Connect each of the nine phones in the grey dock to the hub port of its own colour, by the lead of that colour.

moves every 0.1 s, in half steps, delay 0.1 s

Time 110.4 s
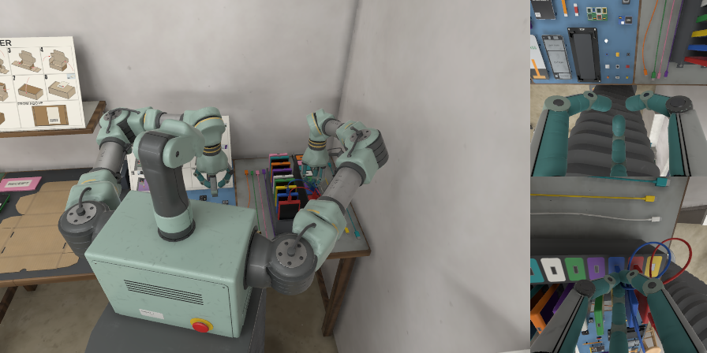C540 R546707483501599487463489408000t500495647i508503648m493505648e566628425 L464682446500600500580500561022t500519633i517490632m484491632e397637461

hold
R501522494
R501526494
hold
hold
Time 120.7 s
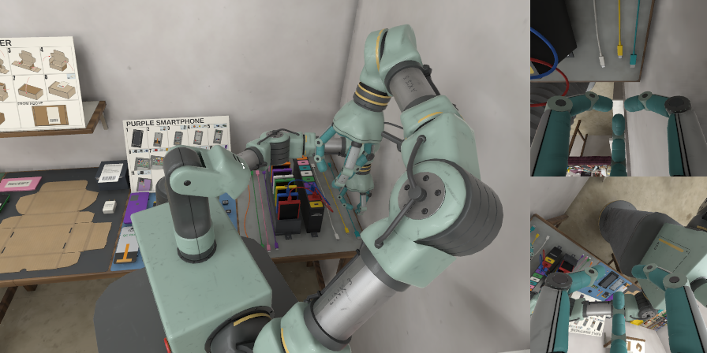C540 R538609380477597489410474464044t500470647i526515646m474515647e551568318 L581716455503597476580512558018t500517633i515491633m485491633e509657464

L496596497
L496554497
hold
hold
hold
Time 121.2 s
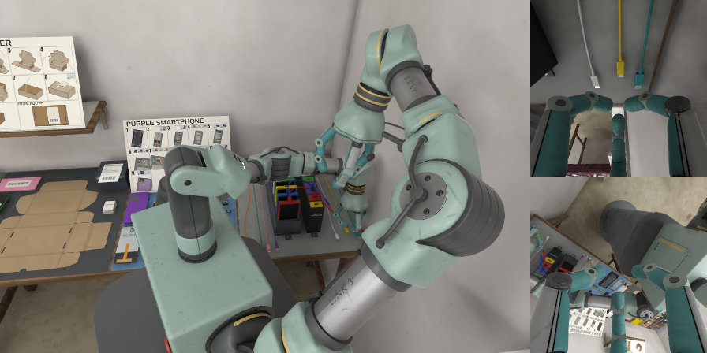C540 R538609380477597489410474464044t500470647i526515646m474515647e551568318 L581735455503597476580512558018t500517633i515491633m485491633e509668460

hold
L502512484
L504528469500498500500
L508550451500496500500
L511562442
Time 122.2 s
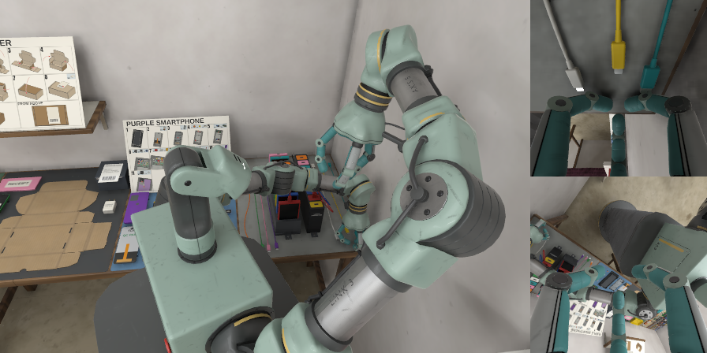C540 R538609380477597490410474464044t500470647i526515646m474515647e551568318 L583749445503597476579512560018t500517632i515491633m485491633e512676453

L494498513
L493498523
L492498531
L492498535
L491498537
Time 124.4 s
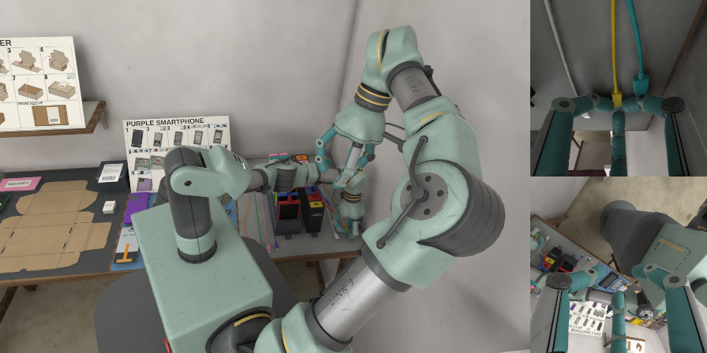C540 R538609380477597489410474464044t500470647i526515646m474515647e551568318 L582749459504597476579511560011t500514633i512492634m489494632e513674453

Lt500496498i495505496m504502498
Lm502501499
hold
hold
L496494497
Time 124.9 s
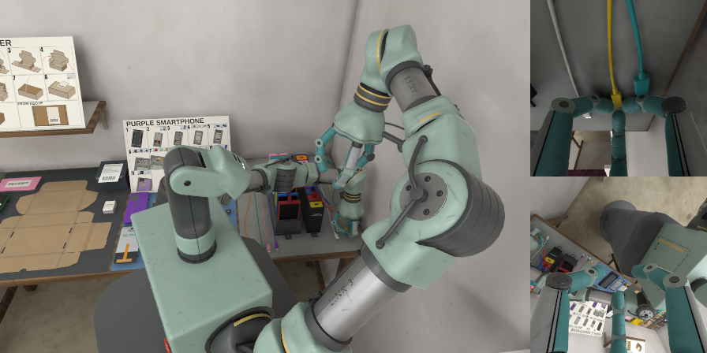C540 R538609380477597490410474464044t500470647i526515646m474515647e551568318 L581749459504597476579512560008t500514633i511491633m493496630e513674453

L495490495t500494496i494508494m503501498
L497476488t500493496i492509493m504502497
L498458480i493508494m503502498
L500436472t500496498i496507496m499499501
L500416466502500500500i498507497m497498503
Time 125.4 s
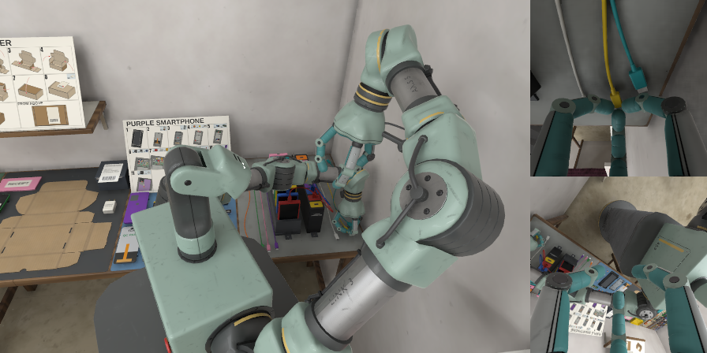C540 R538609380477597489410474464044t500470647i526515646m474515647e551568318 L581746458504597476579512560005t500513633i510490633m496497628e512673455

L499390476504502501500
L497366494506506501500m498499501
L496348513508508501500
L495336525510510501500
L494330533512510500500
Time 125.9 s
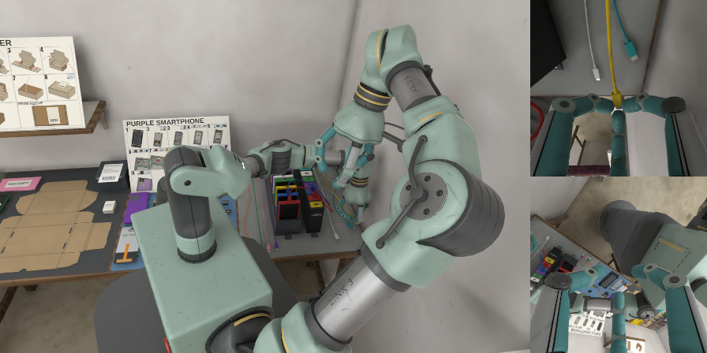C540 R538609380477597490410474464044t500470647i526515646m474515647e551568318 L582723457503598479580510559008t500514633i511491633m493495630e509662462

L492326535512510502500e511392505
L492326535512510502500
L492326535514510502500
L494326531520514499500
L493324527528518497500
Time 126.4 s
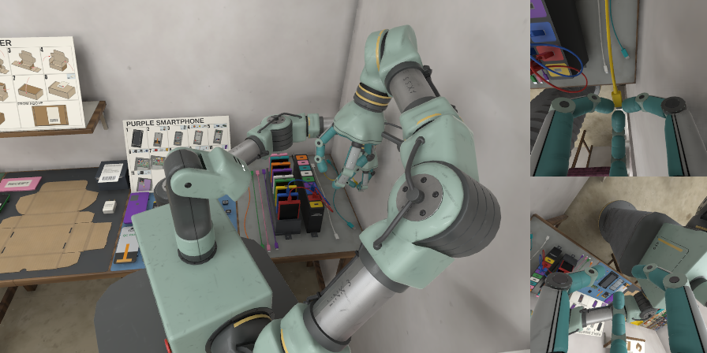C540 R538609380477597489410474464044t500470647i526515646m474515647e550569318 L581691464501599488584506554008t500514633i511491633m492495630e510641464

L493324521538526495500
L492324519546530494500
L492324517554534493500
L492324515556534493500
L490326513555536491500e480394468
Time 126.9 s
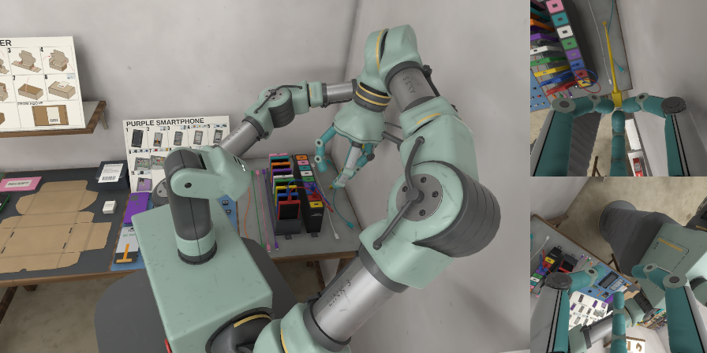C540 R538609380477597489410474464044t500470647i526515646m474515647e550569318 L580658470505599514592490537008t500514633i511491633m492495630e508617460

L487326508553536489500
L480328499549538486500t500495497i497508496m501500500
L470330488544538484500t500494496i496508495m501501499
L463332476538540481500i495509495
L456330469534542482500m501501500
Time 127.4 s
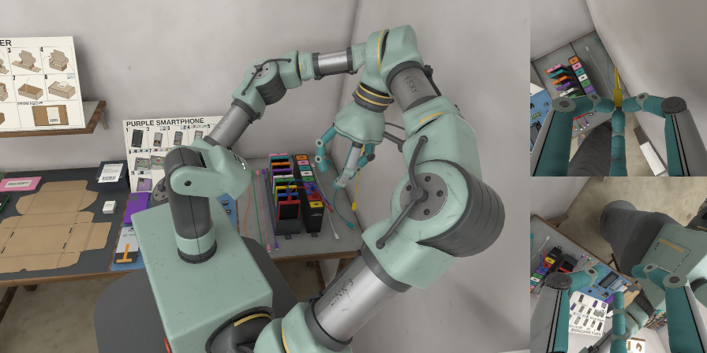C540 R538609380477597490410474464044t500470647i526515646m474515647e551568318 L577625472520588543596475508008t500514633i512492633m493496629e501597456

L454330468532542480500i497507496m500500501
L453332466532542480500t500495497i497506497m499499502
L453334466532542480500i497507496m499499501e434450490
L456340467530542480500t500495496i496508495m500500499
L462362471526536483500t500495497i497507496m499500500
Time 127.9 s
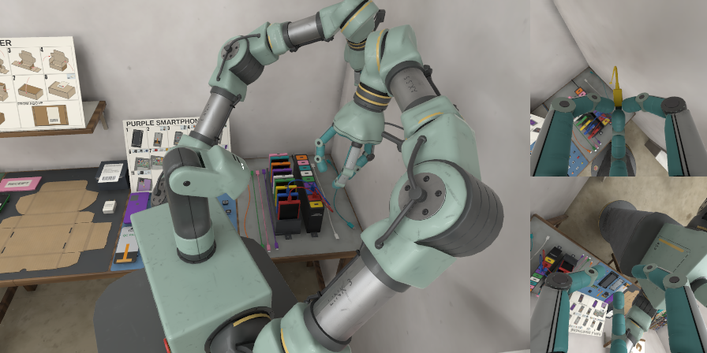C540 R538609380477597490410474464044t500470647i526515646m474515647e551568318 L570592466544574551590464474008t500514634i512492633m493496630e486583454

L469392478521528487500t500495496i496507495m500500499
L480430484t500495497i497506497m499500501
hold
L497484494502504498500
L500494496m499499501
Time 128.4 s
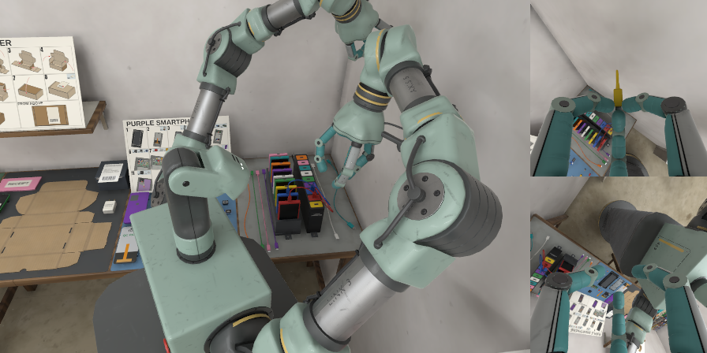C540 R538609380477597489410474464044t500470647i526515646m474515647e551569318 L565575463556565551582462457008t500514633i512492633m493496629e478577452

Li496507495m501500500
Lt500494496i495508495m501500499
Li494508494m502501499
hold
hold
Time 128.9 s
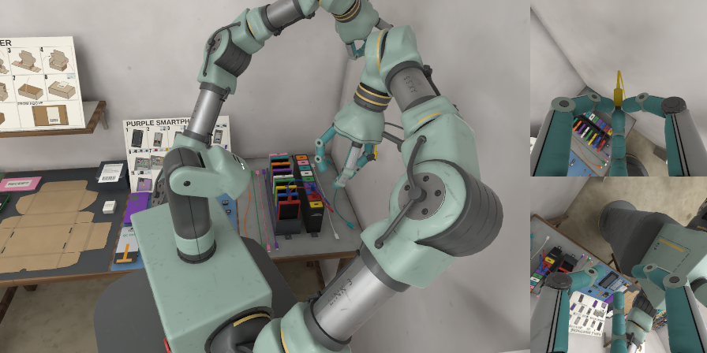C540 R538609380477597489410474464044t500470647i526515646m474515647e551569318 L565575463557565551582461457007t500514633i513492633m494496629e478578452

Lt500495496i495507495m499499501
Lt500494496i494508494m499500501
hold
hold
B500500502
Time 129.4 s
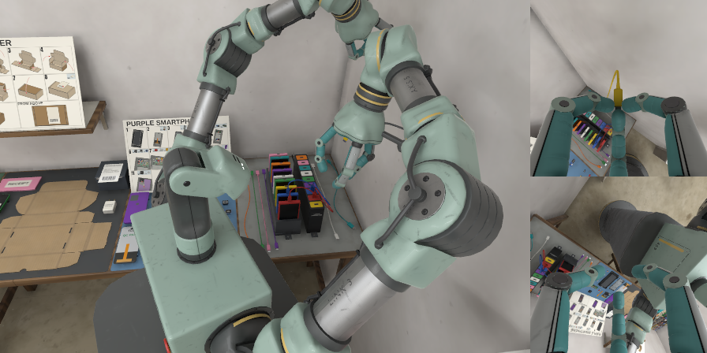C540 R538609380477597489410474464044t500470647i526515646m474515647e551569318 L566575463557565551582461457007t500514633i513492633m494497629e478578452

B500501509
B501502520
B501503532
B501503542
B501504551
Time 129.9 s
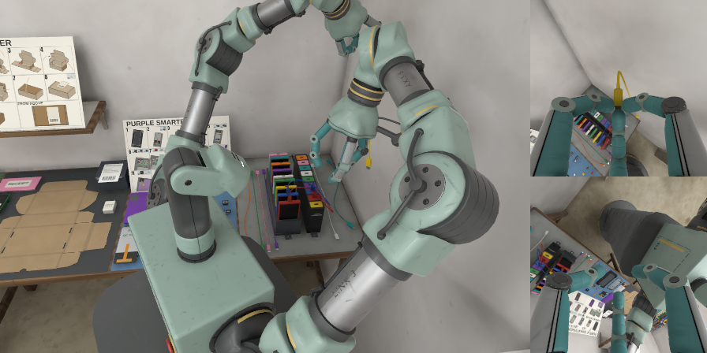C540 R535609385477597488413474458044t500470647i526515646m474515647e552569323 L558575470554565554584462462007t500514633i513492633m494497629e472577453

B502505560
B502506568
B502506574
B502507578
B502507582
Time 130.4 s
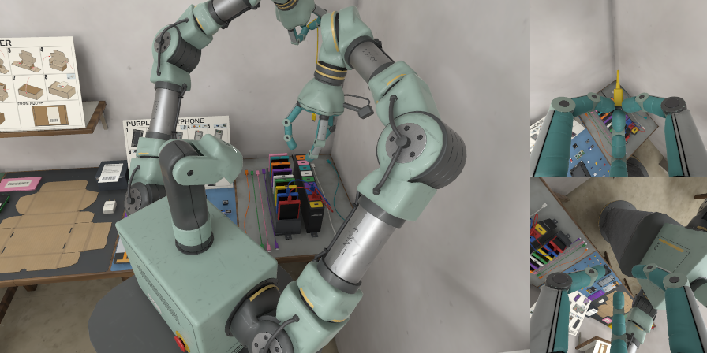C540 R523609403481597483425474439044t500470647i526515646m474515647e554569344 L525575490540565565591462483007t500514633i513492633m494497629e447578454

B502507584
B501507585
Li494509494m500499500 B502507583
B502507581
B502507577
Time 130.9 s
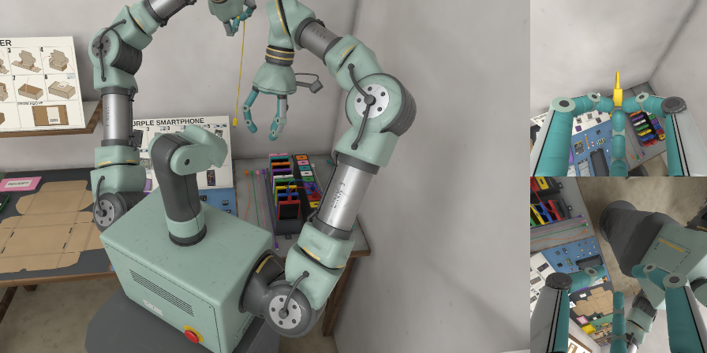C540 R501609420487597478446474420044t500470647i526515646m474515647e548569373 L477575504519565574592461510007t500514633i513492633m494496629e414578447

B501506572
Lt500495496i495507495m499499501 B501505565
Lt500496497i496506496m498498502 B502505557
B502504548
Lt500495496i495507495m499500501 B501503538
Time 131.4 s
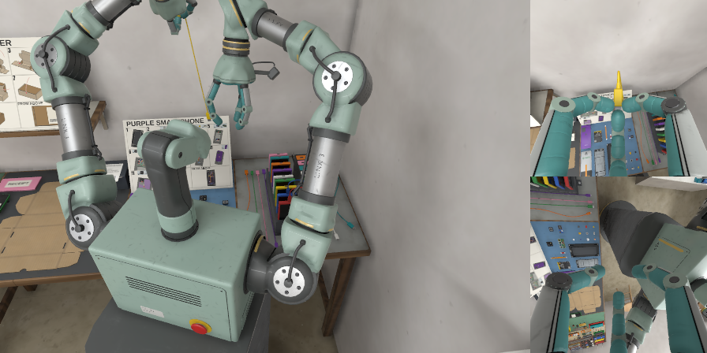C540 R481609429492597476466474409044t500470647i526515646m474515647e537569395 L438575505501564576587461531008t500514633i513492633m494495629e389578434

Li494507494m501501499 B500502528
Lt500494496i494508494 B500502516
hold
Li495507495m500500501
Lt500495497i496506496m498499502
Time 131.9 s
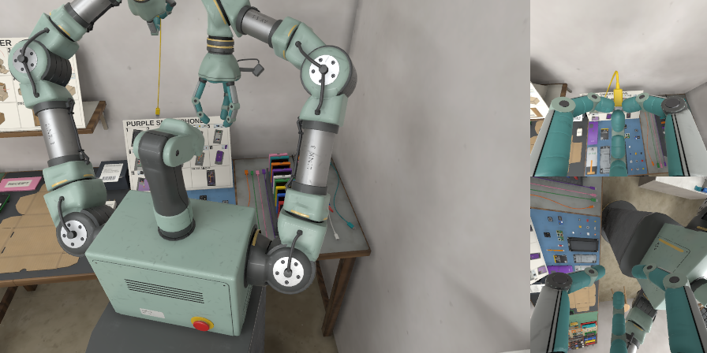C540 R474609430494597475473474407044t500470647i526515646m474515647e532569402 L426575503496565576584461537008t500514633i512492633m494496629e381577428

Li495507495m499500501
Lt500494496i494508495m501500500
hold
hold
hold
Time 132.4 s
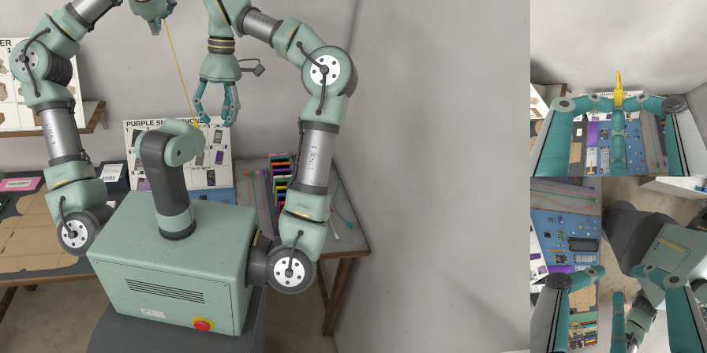C540 R475609430494597475473474407044t500470647i526515646m474515647e532569402 L427575504496565576584461537007t500514633i512492633m495496629e381578428

Li494508494m500501500
hold
hold
R513508504498506502500 L515502488498504500500
R526522515498514502500 L533508476496510502500
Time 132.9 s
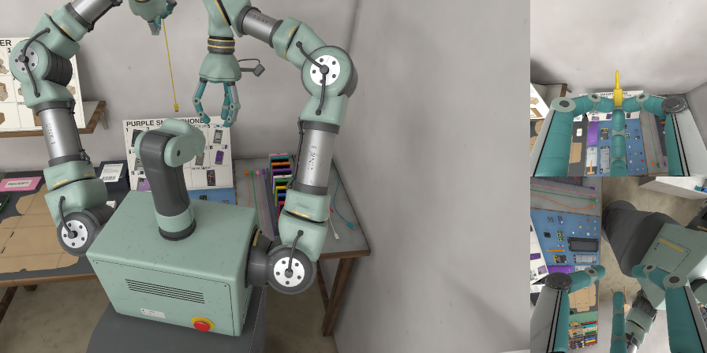C540 R475609430494597475473474407044t500470647i526515646m474515647e532569402 L427575503496565576584461537007t500514633i512492633m495497629e381578428

R554548531495526505500 L567520455490518503500
R579570549493538507500 L597530435486528504500
R601588562489548509500 L623538420483534506500
R610598571489554509500 L634542413481538506500
R612604573489558509500 L640544408481540506500
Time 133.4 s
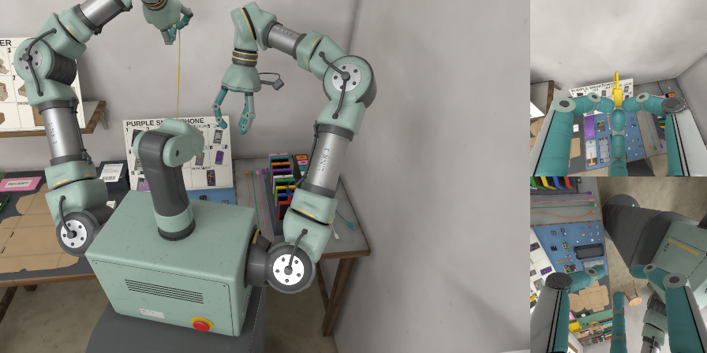C540 R486620438485595473455469416044t500470647i526515646m474515647e543575406 L441580494505570571590466527007t500514633i512492633m495497629e384577428

R612606573489558509500 L637546406479542507500
R610606573489558509500 L637546404478542505500t500493496i494509494
R610604573489558509500 L635546406478542505500e578510528
R610604575489558509500 L635546406480542504500i495508494m500499500e587514531
R612604575489558509500 L636546408481542506500
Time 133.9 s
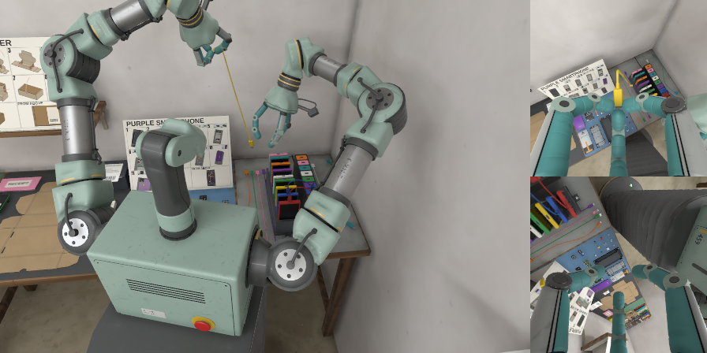C540 R507640453468591475430459441044t500470647i526515646m474515647e563590409 L469590476520579558596472506007t500514634i512492633m495497629e395576431

R608604573489558509500 L628542413481540506500
R597600568489554509500 L617538421482536504500
R564586560493544507500 L587528439486526502500
R523570552495532505500 L555518459490518501500
R477552543498520502500e480532537 L523508477
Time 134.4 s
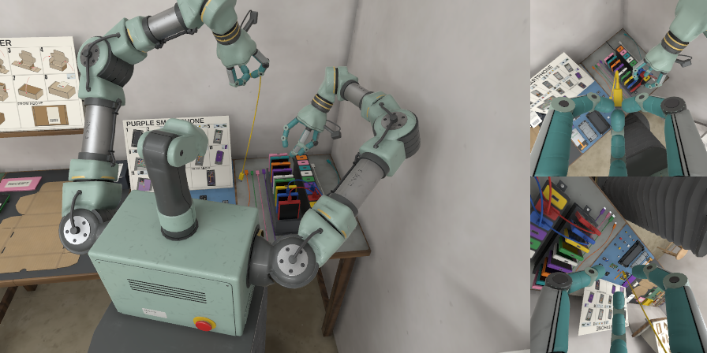C540 R525659468454587482417451472044t500470647i526515646m474515647e574606411 L493598461528586543596475486007t500514634i513492633m495496629e412578435

R444540535
R431530529
R433524525
R450516516500500500500
R469510510 Lt500494496i495508496m499500501
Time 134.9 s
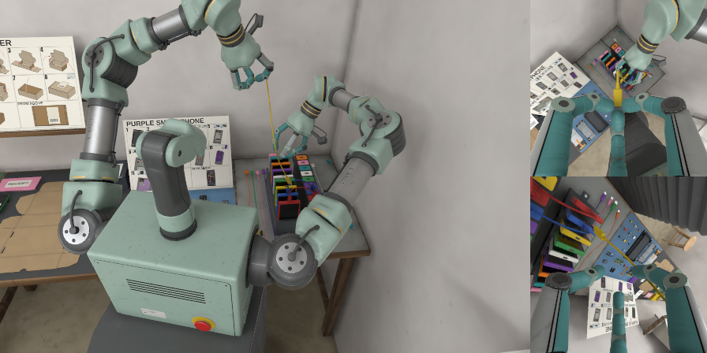C540 R516667475453587484416450478044t500470647i526515646m474515647e570610417 L494599460530587540595475484007t500513634i513492633m495496629e415579435

Lt500494495i494508494m499501500
R492500499 Li494508495
Lt500494496i495508495m499500500
Lt500494496i494508494m500499500
Lm501500500
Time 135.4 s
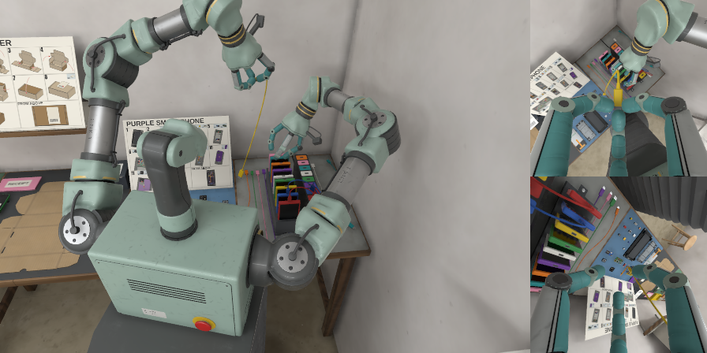C540 R513668476453587484416450478044t500470647i526515646m474515647e568611420 L495599460529587540595475484007t500513633i513492633m494497629e415579435

Lt500496497i496506496m498499502
hold
Lt500495497i495507496m499500501
R496496497 L496498499t500494496i494507495m501501499
R494496499 L494498499
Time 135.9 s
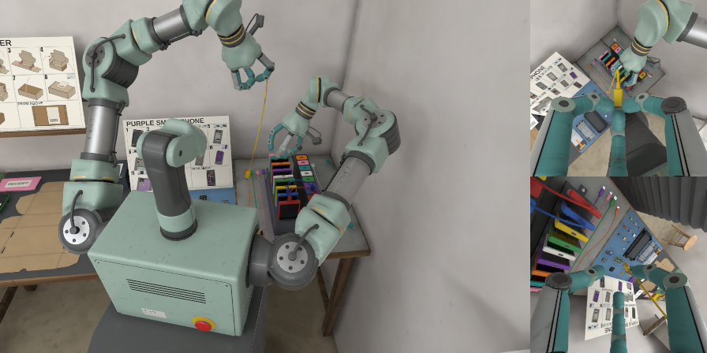C540 R513668476453587484416450478044t500470647i526515646m474515647e568611420 L495599460529587540595475484008t500514633i513492633m493496630e415579435

L492498499i494508494
R494496499 Lt500495496i495507495m500499500
Li495507496m499499501
Lt500495497
Lt500496497i496506496m498499502
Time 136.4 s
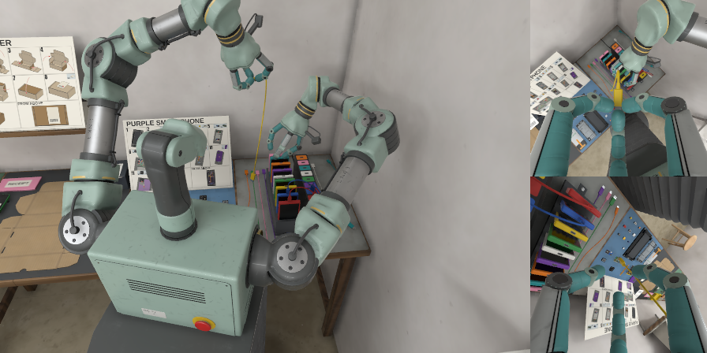C540 R513668476453587484416450478044t500470647i526515646m474515647e567611420 L494599460530587540595475484007t500513633i513492634m494496629e414579435

Lt500495497i495507495m499500501
Li494507495m500501500
Lt500494496i493508494m501501499
hold
hold
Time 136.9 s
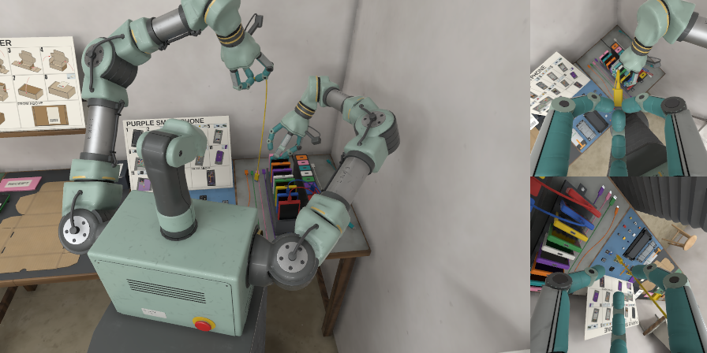C540 R513668476453587484416450478044t500470647i526515646m474515647e567611420 L494599460529587540595475484007t500513633i513492634m494497629e414579435

hold
hold
hold
hold
hold
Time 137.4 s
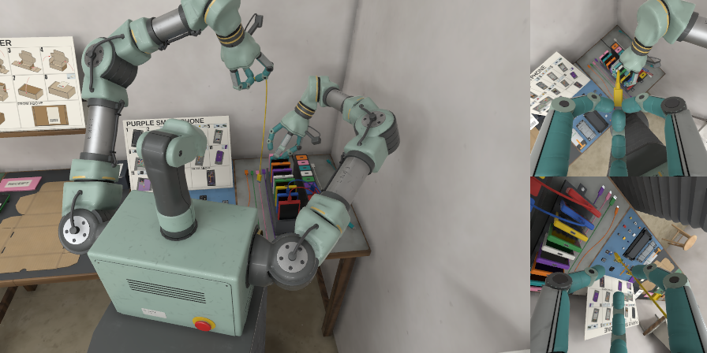C540 R513668476453587484416450478044t500470647i526515646m474515647e567611420 L494599460529587540595475484007t500513633i512492634m494497629e414579435

hold
hold
hold
hold
hold
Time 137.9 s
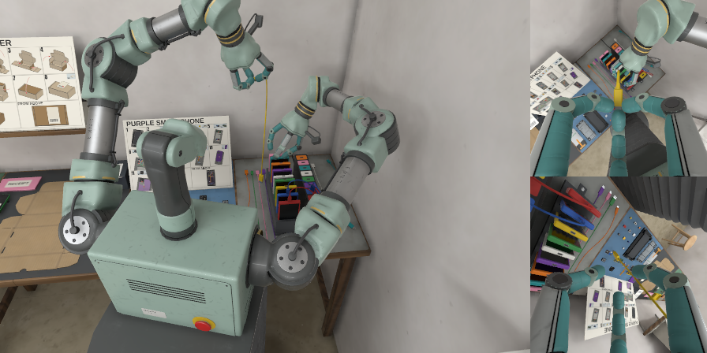C540 R513668476453587484416450478044t500470647i526515646m474515647e567611420 L494599460529587540595475484007t500513633i512492634m494497629e414579435

hold
hold
hold
hold
hold
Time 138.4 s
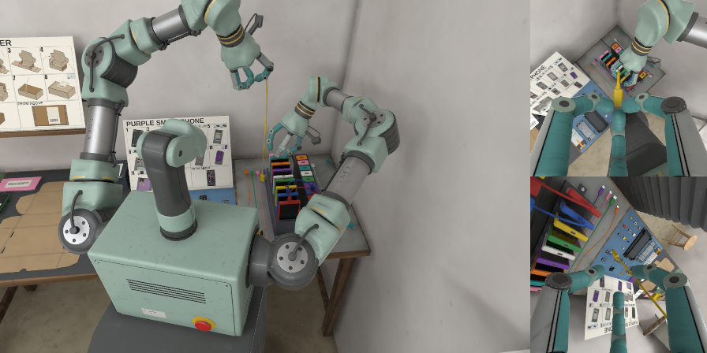C540 R513668476453587484416450478044t500470647i526515646m474515647e567611420 L494599460529587540595475484007t500513633i512492634m494497629e414579435

Li493509493m501499500
hold
Lt500496497i495507495m498499501
Li496506496
hold
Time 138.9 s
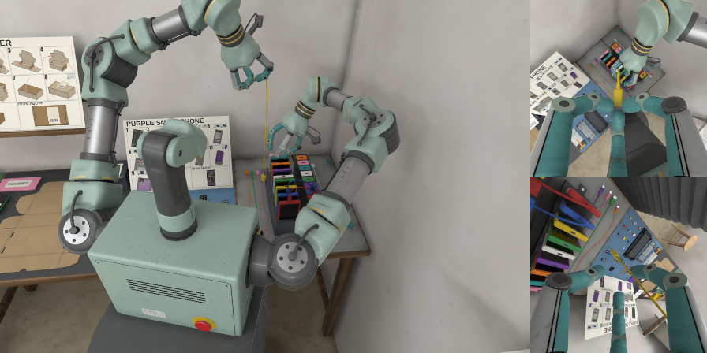C540 R513668476453587484416450478044t500470647i526515646m474515647e567611420 L494599460529587540595475484007t500514633i513492634m494496629e414579435

Li495507495m499500501
Lt500495497i494507494m501500500
Li493508494m502501499
hold
hold
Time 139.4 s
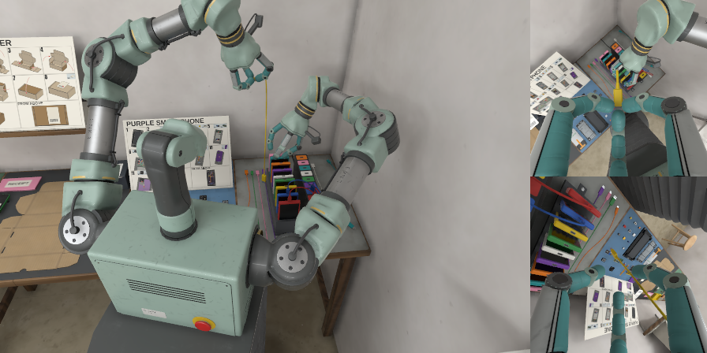C540 R513668476453587484416450478044t500470647i526515646m474515647e567611420 L494599460530587540595475484007t500514633i512492633m494496629e414579435

Lt500494496i494508494
Lt500495496i496507495m498499501
Rt500503500i498499500m502499500 Lt500495497i497506496m497499502
R496500499500494500500t500503499i497498499m504498499
R492504499500484500500t500502500i498499500m502499500 Li496507496m500500501
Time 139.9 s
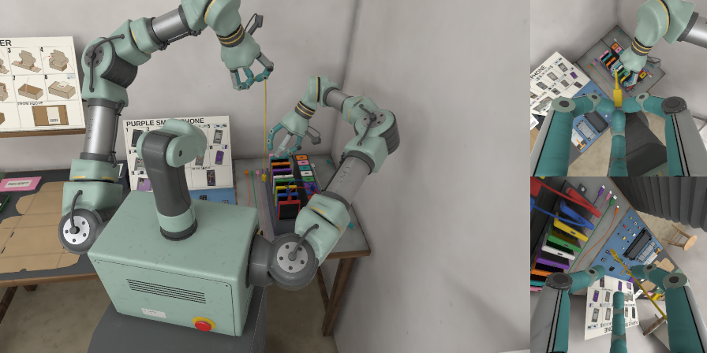C540 R513668476453587484416450478042t500472646i525515646m475514647e567611420 L494599460530587540595475484008t500514633i512492633m493496629e414579435

R484512502500466500500t500502499i497498499m503498499 Lt500494496i495508495m502501499
R478520505500448500500t500500501i500500501m500500501
R472526505500432500500t500502499i497499499m503498499
R468530506500424500500t500500501i501500501m499500501 Li494508494
R468528506500422500500
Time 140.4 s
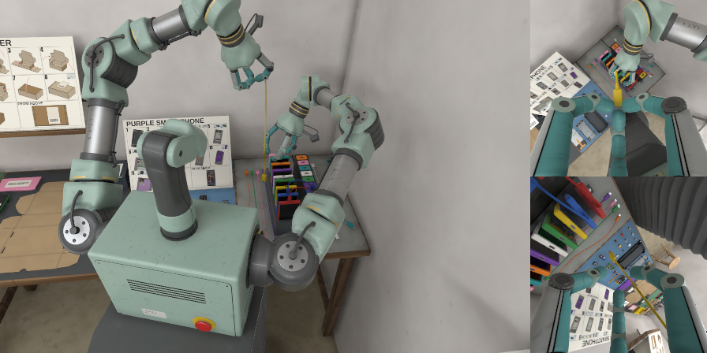C540 R510671477459587471426450456036t500474646i522513646m478513646e560613426 L494599460529587540595475484007t500514633i512492633m495497628e414579435

R468526504502426500500
R474522503502438500500m499501500
R480516501502454500500
R488510498500472500500
hold
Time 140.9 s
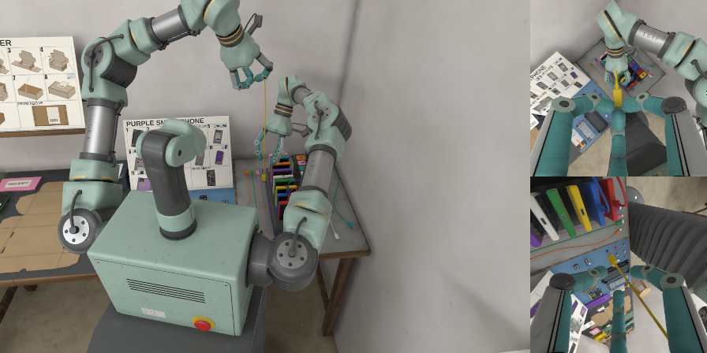C540 R506676478475587457451450429038t500473647i524513647m477513647e542617435 L494599460530587540595475484007t500514633i512492633m495497628e414579435

R498500496500494500500
hold
hold
hold
R497508490t500504500i497498500m503498500 Li495509495m500499501
R494520485t500506500i495498500m504497500
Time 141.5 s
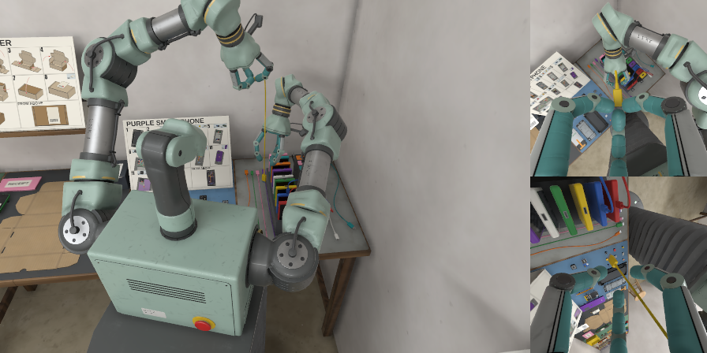C540 R506677478476587456454450427038t500473647i524513647m476514647e539618436 L494599460530587540595475484007t500514633i512492633m495497628e414579435

R489538475t500506500i495498500m504497500
R484548472t500506500i495498500m505498500
R484548472i496497500m505498500
R487540475t500504498i496497498m504498498
Rt500501500i498499500m502499500
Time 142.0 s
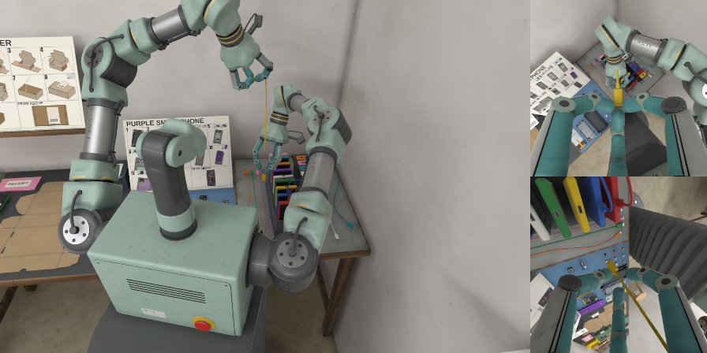C540 R504684475477587456454450427024t500482647i518510647m482510647e543620435 L494599460530587540595475484007t500514633i512492633m495496629e414579435

Rm501499500
R497502494t500499501
Rt500504500i497498500m503498500
Rt500506500i495497500m504498500
Rm504498500
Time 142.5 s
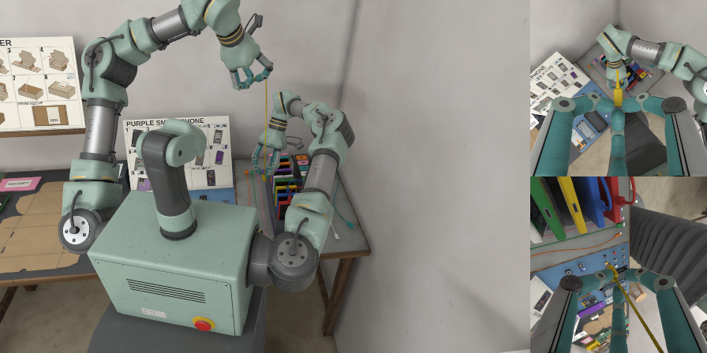C540 R503687473476587456454450427019t500483647i515509647m485509646e545621435 L494599460530587540595475484007t500514633i512492633m495496629e414579435

Rt500505500i495497500m504498500
Rt500506500i495497500m504497500
Ri495497500m504497500
Rt500506500i495497500m504497500
Rt500506500i494497500m505497500
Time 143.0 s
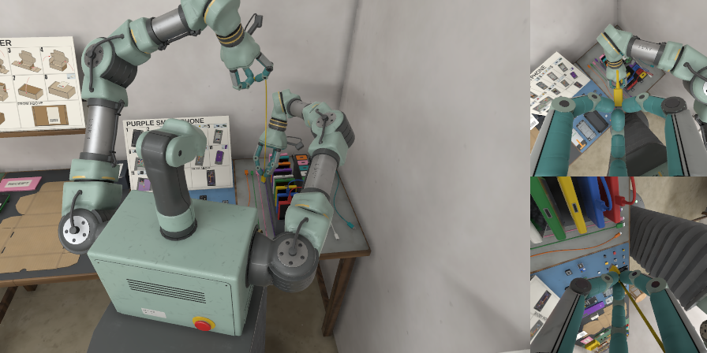C540 R503687473476587456454450427003t500492647i508505647m490505647e545622435 L494599460530587540595475484007t500514633i512492633m495496629e414579435

Rt500506499i494496499m506497499
Rt500506499i493496499m507497499
Ri495497498m506497498
Rt500508496i491495495m509496495
Rt500512494i486492491m514493492
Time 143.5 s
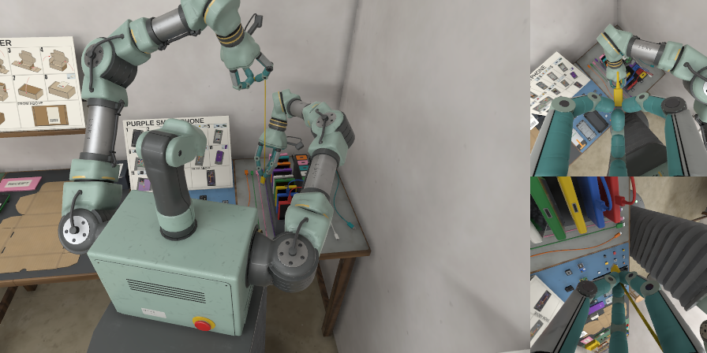C540 R503687473476587456454450427000t500495649i506504650m491505649e545621435 L494599460530587540595475484007t500514634i513492633m495496629e414579435

Rt500514492i483490489m517491490
hold
hold
hold
hold
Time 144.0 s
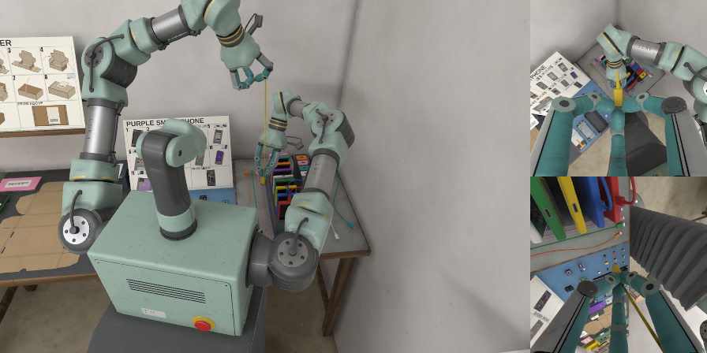C540 R503687473476587456454450427000t500495649i506504649m492505649e545621435 L494599460530587540595475484007t500514634i513492633m495496629e414579435

R500500496
hold
hold
R513498492504492500500 L503514492504504498500
R531496490508482499500 L510534487507508493500
R564494484514466496500 L521574477512518486500
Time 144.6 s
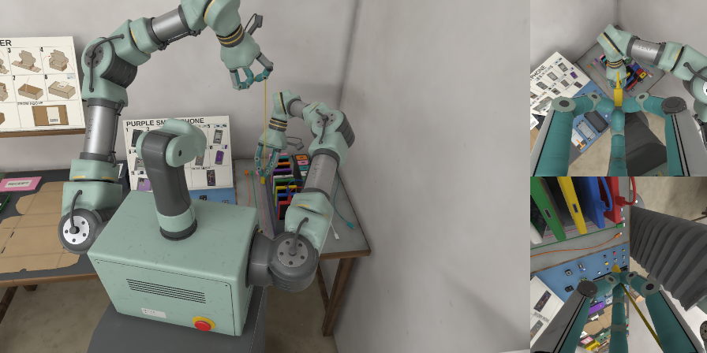C540 R503687473477587456454450426000t500495649i506504649m492505649e545622435 L494599460530587540595475483007t500514634i513492633m495496629e414579436

R596494480520450496500 L530606468516526482500
R620494475523438493500 L537636459519534477500t500495497i496506497m497499501e479616587
R634494473525430493500 L543650454523536475500i496506496e487630586
R637494471527428493500 L544656452523538473500t500494496i495507495m499500500e494642581
R638500473528430495500 L544654452523538473500i494507494m501501499
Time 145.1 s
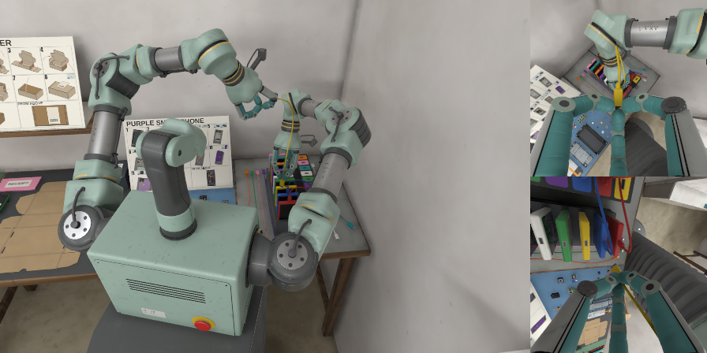C540 R521687470492592462479461410000t500495649i506504649m492505649e555615429 L500619455545578543588468465008t500514633i513492634m493496630e410594448

R624518474522442495500 L539636455519536475500t500496497i496506496m499500500
R604540477516456496500 L529610460516530480500
R574562483510474497500e552540477 L517570474
R549572488e537554493 L506538485505510493500
R525560493 L501514494
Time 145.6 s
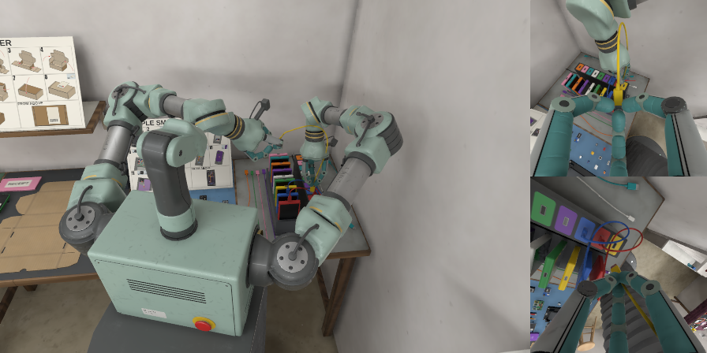C540 R545692466506597475513475404000t500495649i506504649m492505649e569613419 L509644448565564540573462443009t500514633i513492634m492496630e411617458

R511542495
hold
R498508498
hold
hold
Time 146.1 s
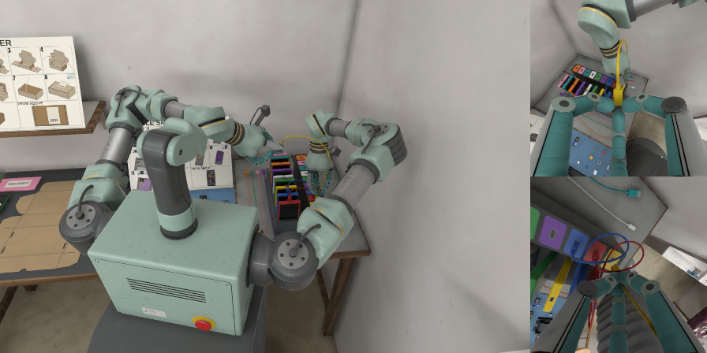C540 R549700466507597476515476404000t500495649i506504649m492505649e573619419 L509646447567563540571461442009t500514633i513492634m492495630e411618459

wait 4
R496496499
hold
hold
R496496499502482500500
R496496497504462498500
R496496497506442497500
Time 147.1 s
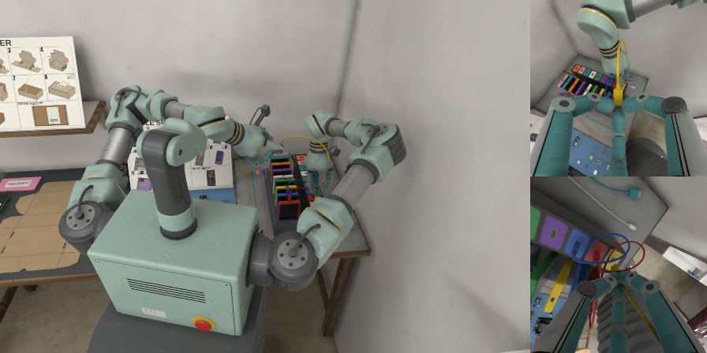C540 R548701466507597477516476404000t500495649i506504649m492505649e573620419 L509646447567563540571461442009t500514633i513492634m492495630e411618459

R494496497506432497500
R496496497504438500500
R496496497504450500500
R498498496502470500500
hold
